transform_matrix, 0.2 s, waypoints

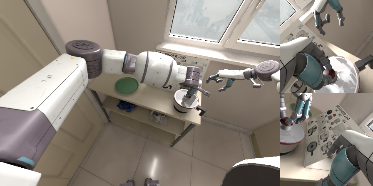R 597 -570 980, 13 11 -99, 71 68 17, 50, tips 21 10 153, 21 106 154, 9 55 93. L 534 -363 980, 3 -2 -100, -67 74 -4, 12, tips 21 -41 153, 34 -73 155, 9 -75 154. Base. Camera 129 -5 1524, 63 -5 -78, -7 -100 0
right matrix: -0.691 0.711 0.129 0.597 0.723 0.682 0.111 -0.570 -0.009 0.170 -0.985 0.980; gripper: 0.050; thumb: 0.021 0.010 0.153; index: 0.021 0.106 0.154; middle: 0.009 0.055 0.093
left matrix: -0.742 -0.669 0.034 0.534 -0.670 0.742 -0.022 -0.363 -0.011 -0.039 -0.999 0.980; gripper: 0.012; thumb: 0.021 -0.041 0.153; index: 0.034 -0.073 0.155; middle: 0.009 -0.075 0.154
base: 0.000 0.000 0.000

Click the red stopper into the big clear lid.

right matrix: -0.695 0.707 0.129 0.597 0.719 0.686 0.115 -0.571 -0.007 0.173 -0.985 0.980; gripper: 0.051; thumb: 0.021 0.011 0.153; index: 0.021 0.106 0.155
left matrix: -0.742 -0.669 0.034 0.534 -0.670 0.742 -0.021 -0.363 -0.011 -0.038 -0.999 0.970; gripper: 0.001; thumb: 0.023 -0.054 0.149; index: 0.033 -0.068 0.153; middle: 0.008 -0.068 0.151
